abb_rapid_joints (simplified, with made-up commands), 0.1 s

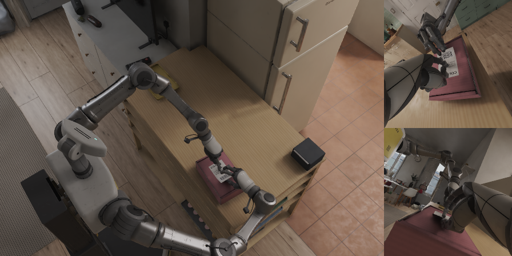R joints 41 53 -59 65 -13 79 76, 590 -214 925, -17 77 -62, 7 63 77, 33, tips 14 24 132, 26 74 135, 7 74 135, -11 44 70. L joints 109 25 -132 88 -2 13 113, 595 -91 909, -2 9 -100, -23 97 9, 0, tips 27 -85 102, 31 -120 131, 5 -43 71, -11 -40 63. Torso joints 712. Base. Camera 21 -773 2549, 31 45 -84, 80 -60 -2
T_ROB_R: MoveAbsJ [41.3,53.5,-59.1,65.0,-13.4,78.7,76.0], v10, fine, tool0;
T_ROB_R: g_MoveTo 33.4;
T_ROB_R: Set_thumb [14.4,24.2,132.3];
T_ROB_R: Set_index [26.1,73.7,135.0];
T_ROB_R: Set_middle [7.1,73.9,135.1];
T_ROB_R: Set_ring [-10.7,43.6,70.5];
T_ROB_L: MoveAbsJ [109.4,24.7,-132.3,88.2,-1.9,13.5,112.6], v10, fine, tool0;
T_ROB_L: g_MoveTo 0.0;
T_ROB_L: Set_thumb [27.2,-85.2,101.9];
T_ROB_L: Set_index [30.9,-120.2,130.6];
T_ROB_L: Set_middle [5.3,-43.1,70.6];
T_ROB_L: Set_ring [-11.2,-40.4,62.9];
Set_torso [712.5];
Set_base [0.0,0.0,0.0];

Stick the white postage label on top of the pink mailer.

T_ROB_R: MoveAbsJ [41.5,53.3,-59.2,64.3,-13.4,79.1,75.9], v30, fine, tool0;
T_ROB_R: g_MoveTo 40.9;
T_ROB_R: Set_thumb [13.4,17.3,133.8];
T_ROB_R: Set_index [26.0,73.5,134.9];
T_ROB_R: Set_middle [7.2,74.1,135.1];
T_ROB_R: Set_ring [-10.7,43.8,70.3];
T_ROB_L: MoveAbsJ [110.7,22.1,-134.9,86.9,-1.1,14.5,114.2], v150, fine, tool0;
T_ROB_L: Set_thumb [27.2,-84.8,102.3];
T_ROB_L: Set_index [27.9,-113.4,133.6];
T_ROB_L: Set_middle [5.6,-43.2,69.9];
T_ROB_L: Set_ring [-10.8,-40.4,63.5];
Set_base [0.1,-0.1,0.0];
